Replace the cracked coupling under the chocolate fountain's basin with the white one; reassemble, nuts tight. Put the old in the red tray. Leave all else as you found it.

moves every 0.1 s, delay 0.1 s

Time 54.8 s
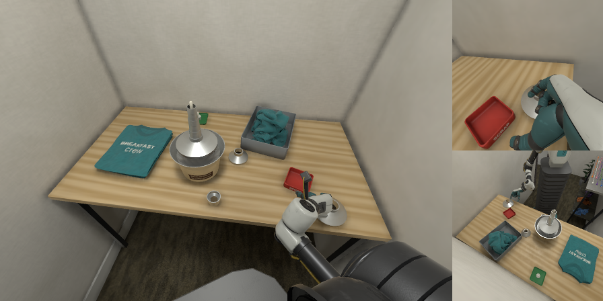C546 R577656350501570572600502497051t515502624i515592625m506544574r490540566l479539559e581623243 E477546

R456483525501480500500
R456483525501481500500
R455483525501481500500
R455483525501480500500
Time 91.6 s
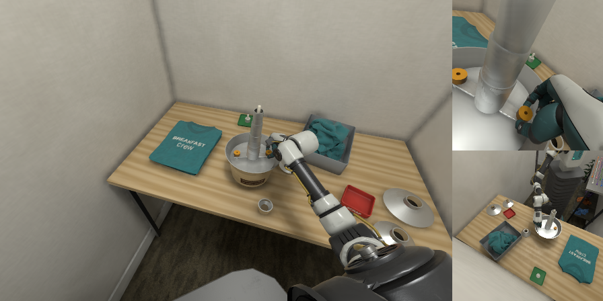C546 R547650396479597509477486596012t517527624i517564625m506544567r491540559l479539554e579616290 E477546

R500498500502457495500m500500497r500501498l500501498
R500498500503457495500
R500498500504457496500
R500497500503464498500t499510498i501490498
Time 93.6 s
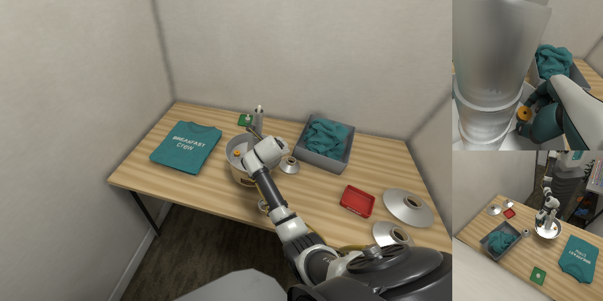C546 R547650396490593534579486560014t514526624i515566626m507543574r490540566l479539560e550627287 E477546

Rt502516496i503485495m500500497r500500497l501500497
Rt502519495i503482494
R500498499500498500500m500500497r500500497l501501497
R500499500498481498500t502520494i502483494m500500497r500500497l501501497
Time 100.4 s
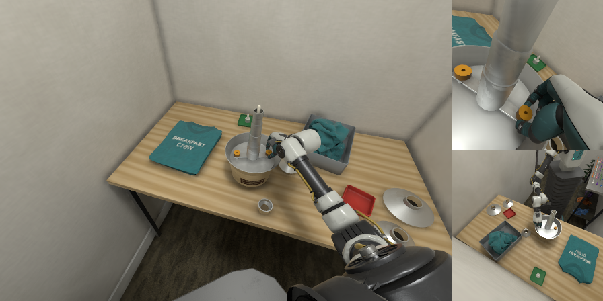C546 R547650396479597509477487596011t517528624i516565625m507543567r490540560l479540554e578617290 E477546

R500498500503458496500
R500498500503457496500t499518494m500500497r500501498l500501498
R499498500504459497500t499514496i502486496
R499497500503469498500t500504499i501495499m500500501r500500501l500500501
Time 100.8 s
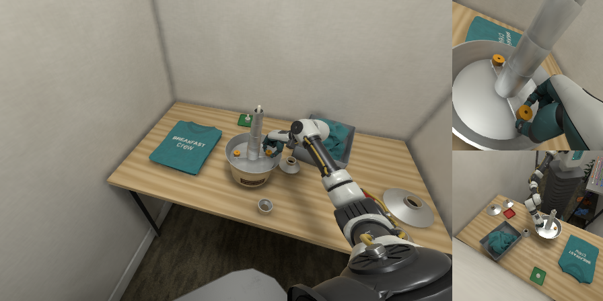C546 R547650396483598501427487567011t517528624i516565625m507543564r490540558l479541552e580609300 E477546

Rt500499500i500501500
R500498499499510501500t500497500i500503500
R500499498497530502500t499495500i500504500
R500499497497540503500
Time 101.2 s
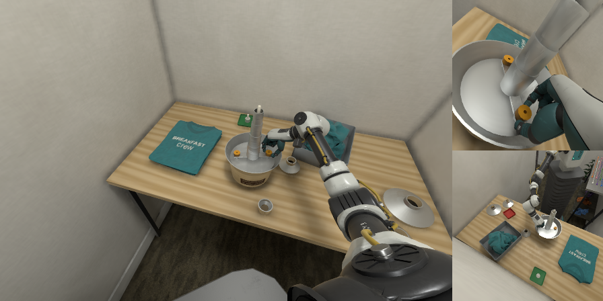C546 R547651396483598500428487568016t517525624i516568625m507543566r490540559l478541553e579608301 E477546

R499498497498542504500m500500502r500500501l500499501
R498498497498542506500t499499500m500500505r500500503l500500502
R498498497499543506500t498500500i499501500m500500506r500500504l500500502
R499499498499544506500m500500505r500500504l500500502
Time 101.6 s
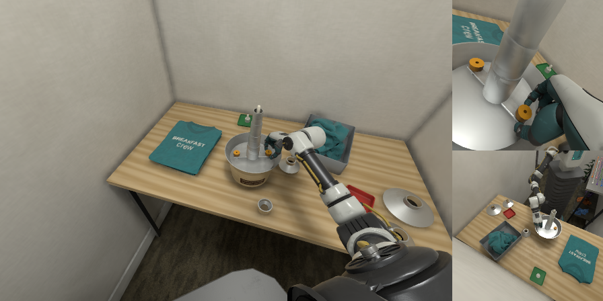C546 R547650396479597508470486594019t517522624i516570626m507543569r490540561l478540555e580613293 E477546

R499499498500546506500t499500500m500500504r499501503
R499500498500547505500r500500502l500500502
R498500497501549505500t500505500i500495500r500500503l501499504
R498500498503552505500
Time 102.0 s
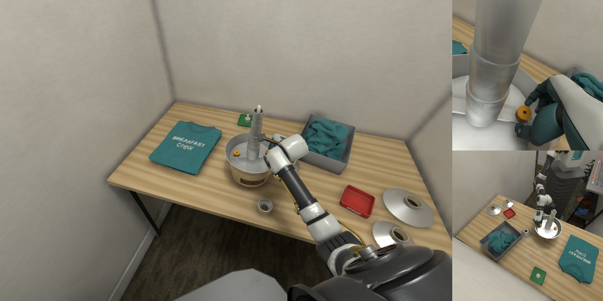C546 R547650396481595523541486590019t515523624i515570626m507543574r490540565l478540558e564625285 E477546

R497500497504553505500i500494500r500500501
R497499498503538503500t500501500i500498500
Rt501507498i501493498m500500499r500500498l500500499
Rt501514496i502486495m500500497r500500497l500500497
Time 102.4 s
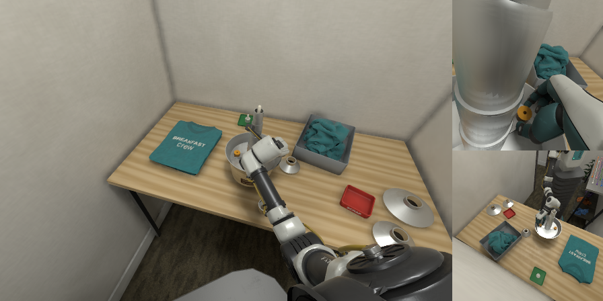C546 R548650396491593535580486558015t514526625i515566626m507543574r490540566l479539560e549627287 E477546

Rt502520494i503481493l501500497
Ri502483494m500500497r500500497
R499498500499491499500t502520494m500500497r500500497l501501497
R500498501497471497500m500500497
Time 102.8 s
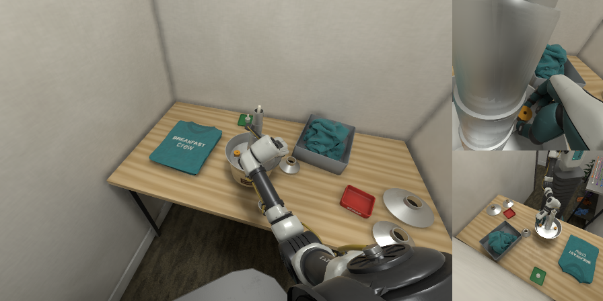C546 R547650396490594534578486561012t515527624i515564625m507543570r490540562l479539556e549627287 E477546

R501497501496455495500m500500497r500500497
R501497501497449495500m500500497r500500497l500500498
R501497501498449495500
R500497501499451494500i503483495m500500497r500501497l500500498
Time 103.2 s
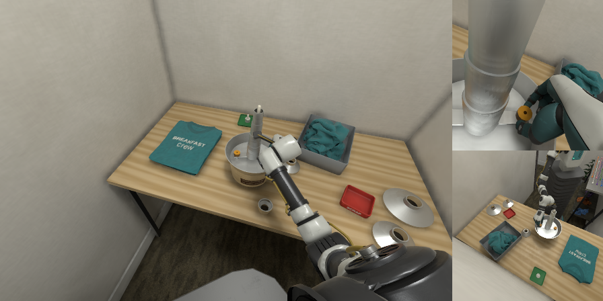C546 R547650396480596521532486594012t516527624i515564625m507543567r491540559l479540554e564625286 E477546

R499497501500453494500
R499497501501455495500
R499497500502457496500t499519495m500501498r499501499l500501499
R499497500502458496500
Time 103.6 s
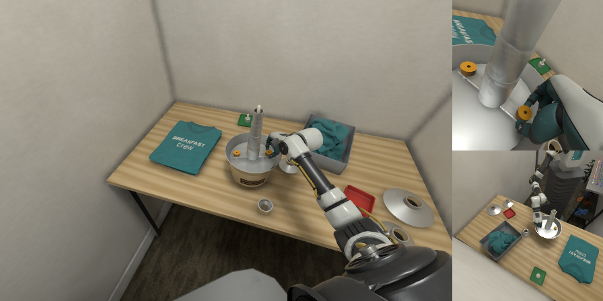C546 R547650396480598506462486591011t517528624i515565625m507544564r490541557l479540552e580613293 E477546

R499497500503457496500
R499497500504457496500t499517495m500501500r500501499
R498497499504466498500t499508498i501491498r500501500
R498497499502478499500t500499500i500501500m500499500r500499500
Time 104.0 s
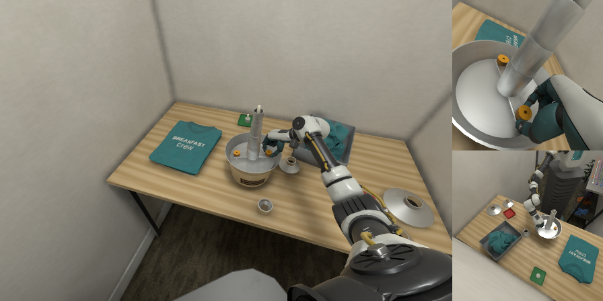C546 R547650396483599500422486561012t516528624i515565625m507545563r490542556l479541551e579607302 E477546

R500498499500500500500t500498500i500502500m500499500r500499500
R500498498497523502500t500496500i500504500
R500499497496538503500i500504500
R500498497497542504500t500497500
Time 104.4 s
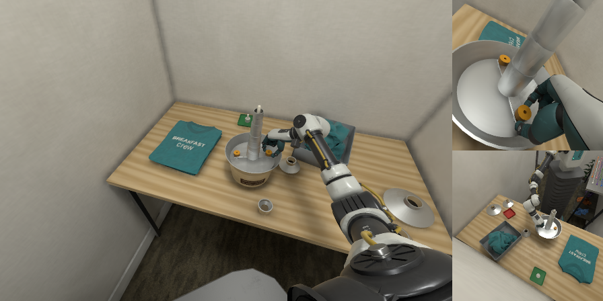C546 R547650396482598500428487568017t517525624i515568625m507544563r490541556l479541551e578607303 E477546

R499498497498542505500t499498500i500502500m500500504r500499502l500500502
R498498497498542505500t499499500m500500506r500499506l500499503
R498499498499544505500m499500506r500499505l501497504
R499500498500545505500t499500500m499500506l500499505
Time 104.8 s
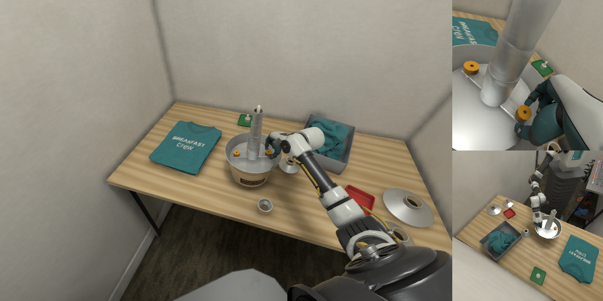C546 R547650396479597511487486598020t516522624i515571625m507544568r490540561l479540554e578617289 E477546

R499500498501547506500m499500505r500500502
R498500497501549506500m500500502r500500502l500500503
R498500498502551506500t500505500i500495500m500500503r500500504l501500502
R497500497503554505500
